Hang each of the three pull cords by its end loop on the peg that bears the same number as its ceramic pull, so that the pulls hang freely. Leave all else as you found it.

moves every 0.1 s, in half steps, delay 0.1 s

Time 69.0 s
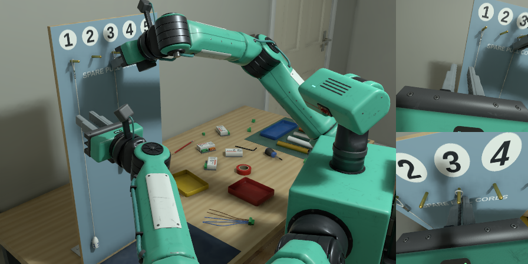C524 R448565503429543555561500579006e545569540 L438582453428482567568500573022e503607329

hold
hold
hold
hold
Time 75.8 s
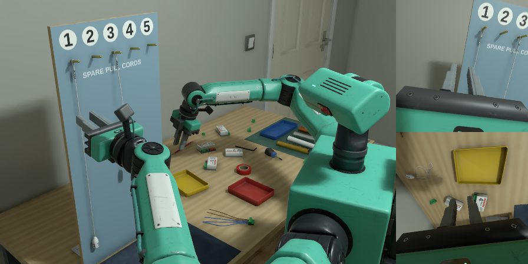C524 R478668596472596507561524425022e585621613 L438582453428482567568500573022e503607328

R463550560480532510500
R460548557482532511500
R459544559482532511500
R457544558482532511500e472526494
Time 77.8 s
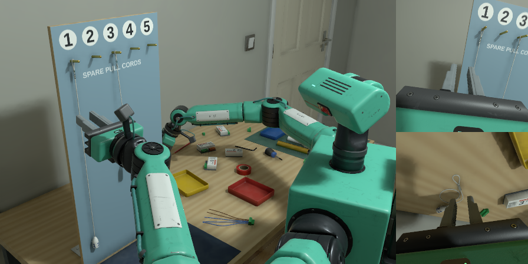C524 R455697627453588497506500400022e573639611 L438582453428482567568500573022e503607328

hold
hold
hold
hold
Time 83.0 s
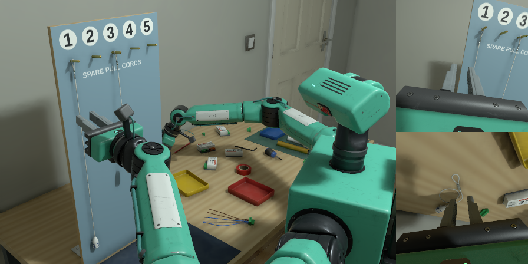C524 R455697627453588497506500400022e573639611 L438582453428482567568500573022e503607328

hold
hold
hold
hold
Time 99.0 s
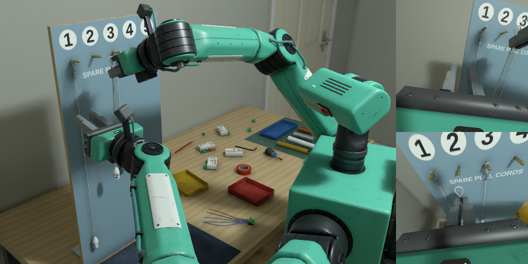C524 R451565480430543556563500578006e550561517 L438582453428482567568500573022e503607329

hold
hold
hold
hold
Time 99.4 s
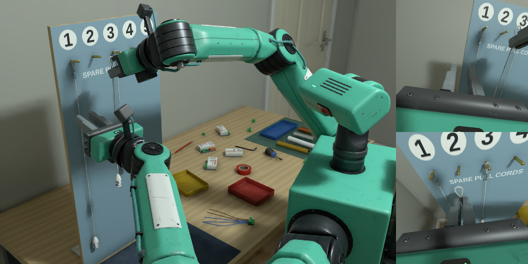C524 R451565480430543556563500578006e550561517 L438582453428482567568500573022e503607329

hold
hold
hold
hold
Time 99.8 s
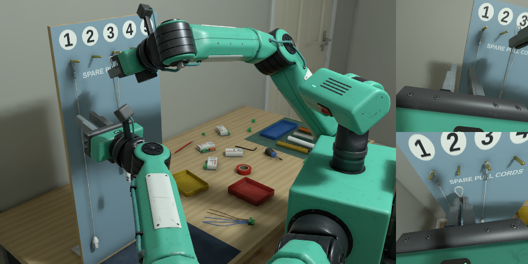C524 R451565480430543556563500578006e550561517 L438582453428482567568500573022e503607329

hold
hold
hold
hold
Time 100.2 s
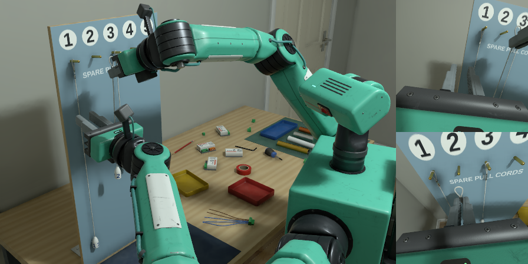C524 R451565480430543556563500578006e550561517 L438582453428482567568500573022e503607329

hold
hold
hold
hold
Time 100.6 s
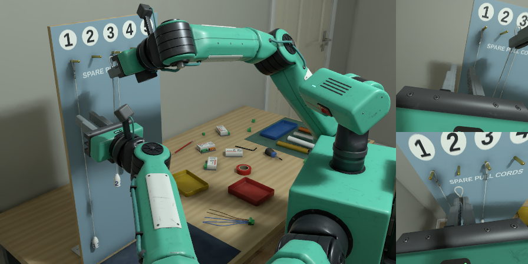C524 R451565480430543556563500578006e550561517 L438582453428482567568500573022e503607329

hold
hold
hold
hold
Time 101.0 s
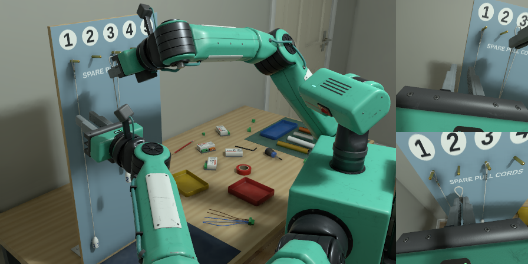C524 R451565480430543556563500578006e550561517 L438582453428482567568500573022e503607329

hold
hold
hold
hold
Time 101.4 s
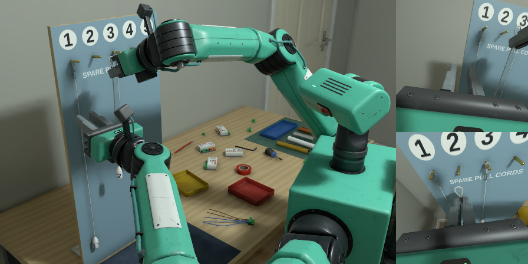C524 R451565480430543556563500578006e550561517 L438582453428482567568500573022e503607329

hold
hold
hold
hold
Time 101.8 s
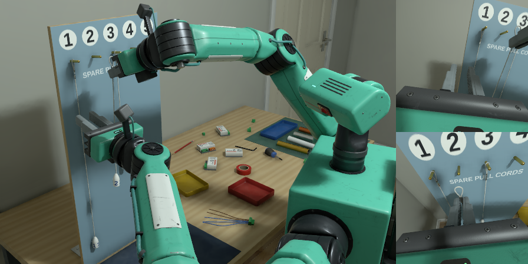C524 R451565480430543556563500578006e550561517 L438582453428482567568500573022e503607329

hold
hold
hold
hold
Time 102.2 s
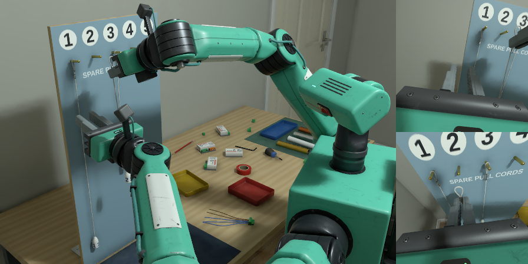C524 R451565480430543556563500578006e550561517 L438582453428482567568500573022e503607329

R500498503
R497496508
R490494513
R487494518
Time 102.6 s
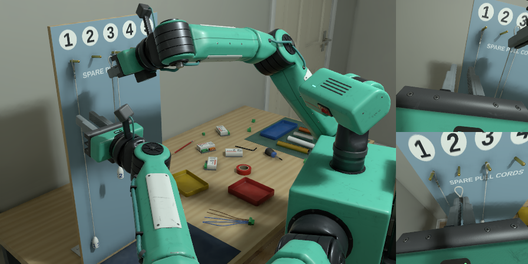C524 R450564481430543556563500578006e550561517 L438582453428482567568500573022e503607329

R487494518
R487494518
R485496516
R485498516
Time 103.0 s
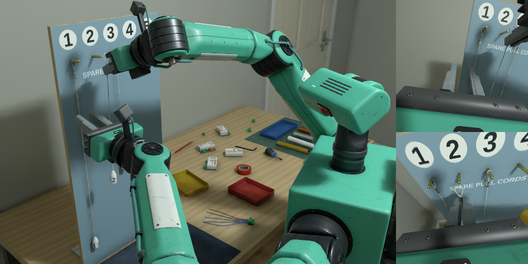C524 R446563485430544556563500578006e548562518 L438582453428482567568500573022e503607329

R486500515
R488502516
R488502516
R489500514
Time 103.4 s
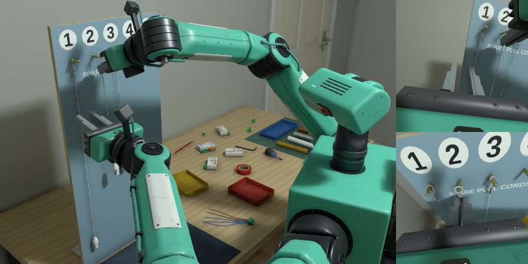C524 R442564488430543556563500578006e547564519 L438582453428482567568500573022e503607329

R493500510
R495500506
hold
R503498502
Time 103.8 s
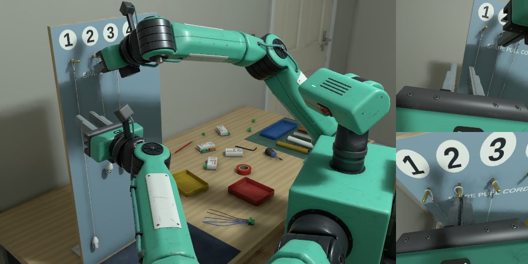C524 R440564490430543556563500578006e546565519 L438582453428482567568500573022e503607329

hold
hold
hold
hold
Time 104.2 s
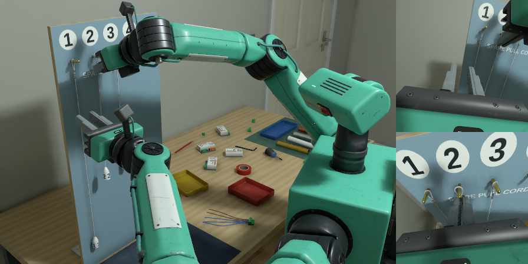C524 R440564490430543556563500578006e546565519 L438582453428482567568500573022e503607329

R506498502
hold
R505498504
hold
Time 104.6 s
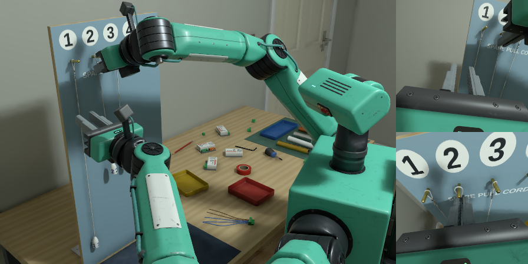C524 R440564490430543556563500578006e546564520 L438582453428482567568500573022e503607329

hold
hold
hold
hold
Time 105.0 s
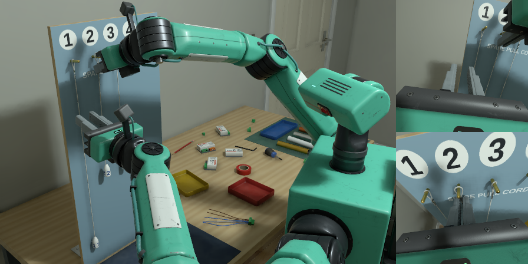C524 R440564490430543556563500578006e546565520 L438582453428482567568500573022e503607329

hold
hold
hold
hold
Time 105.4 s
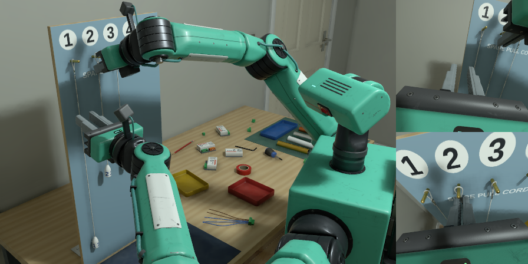C524 R440564490430543556563500578006e546565520 L438582453428482567568500573022e503607329

hold
hold
hold
hold
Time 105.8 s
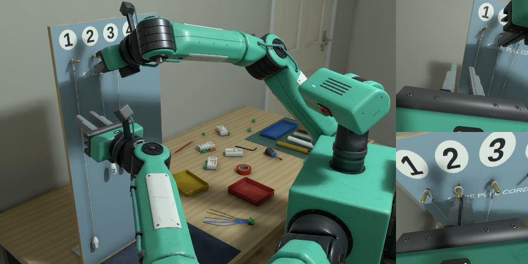C524 R440564490430543556563500578006e546565520 L438582453428482567568500573022e503607329

hold
hold
hold
hold
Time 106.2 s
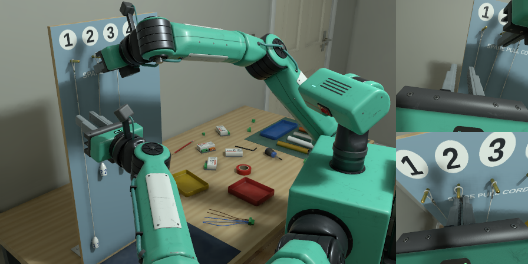C524 R440564490430543556563500578006e546565520 L438582453428482567568500573022e503607329

hold
hold
hold
hold
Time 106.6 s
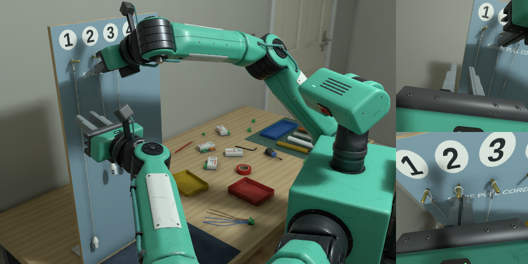C524 R440564490430543556563500578006e546565520 L438582453428482567568500573022e503607329

hold
hold
hold
hold
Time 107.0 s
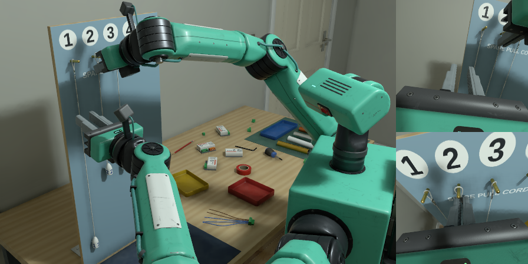C524 R440564490430543556563500578006e546565520 L438582453428482567568500573022e503607329

hold
hold
hold
hold
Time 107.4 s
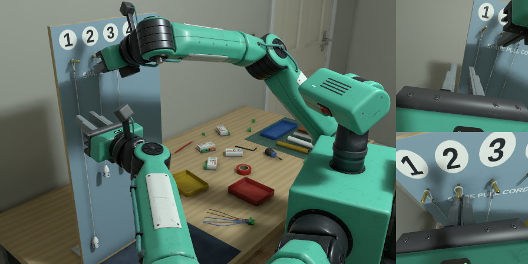C524 R440564490430543556563500578006e546565520 L438582453428482567568500573022e503607329

hold
hold
hold
hold
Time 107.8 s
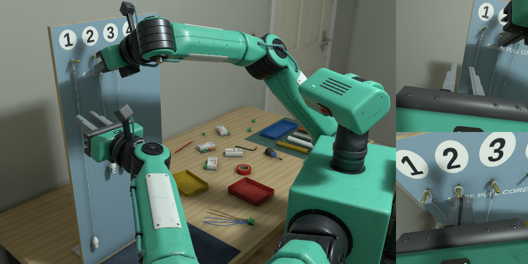C524 R440564490430543556563500578006e546565520 L438582453428482567568500573022e503607329

hold
hold
hold
hold
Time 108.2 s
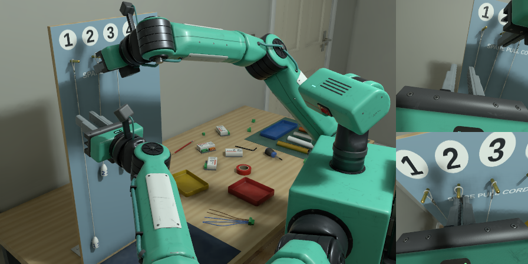C524 R440564490430543556563500578006e546565520 L438582453428482567568500573022e503607329

hold
hold
hold
hold
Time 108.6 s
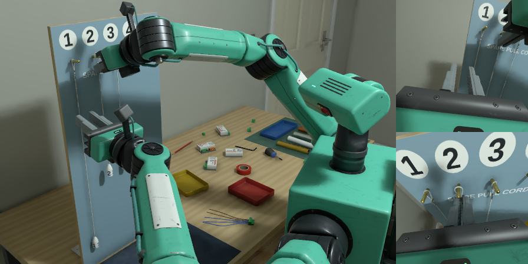C524 R440564490430543556563500578006e546565520 L438582453428482567568500573022e503607329

hold
hold
hold
hold
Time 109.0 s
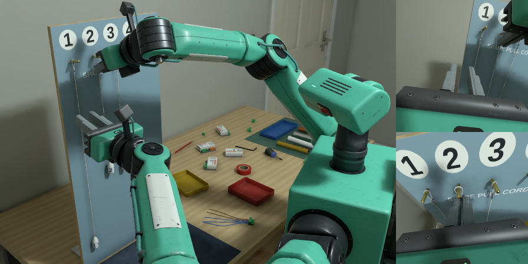C524 R440564490430543556563500578006e546565520 L438582453428482567568500573022e503607329

hold
hold
hold
hold
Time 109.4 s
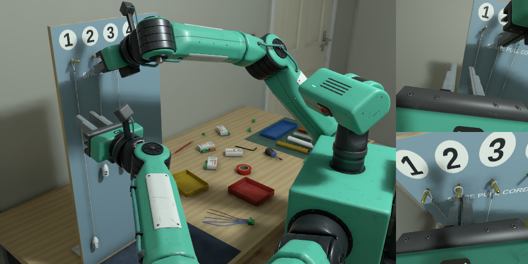C524 R440564490430543556563500578006e546565520 L438582453428482567568500573022e503607329

hold
hold
hold
hold
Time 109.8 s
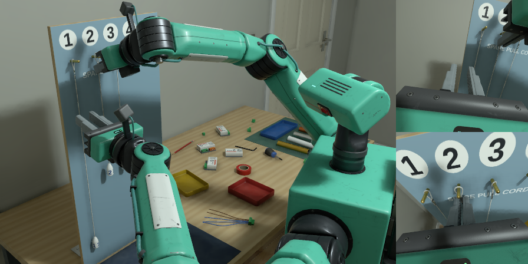C524 R440564490430543556563500578006e546565520 L438582453428482567568500573022e503607329

R504502501
R504504501500500500516
hold
hold
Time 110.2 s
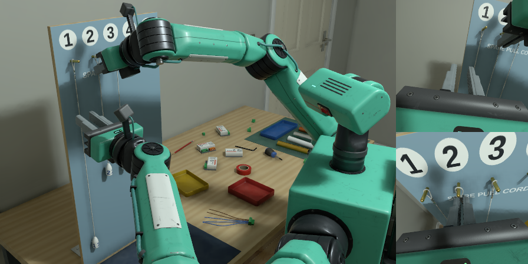C524 R440565490430543556563500578022e546565520 L438582453428482567568500573022e503607329

hold
hold
hold
R507498500
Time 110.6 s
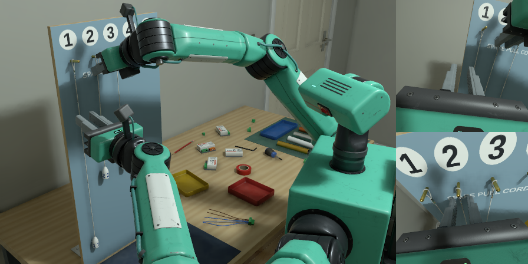C524 R440565490430543556563500578022e546565520 L438582453428482567568500573022e503607329

R521500488
R537500473
R557500463e525480493
R572500464e533474499
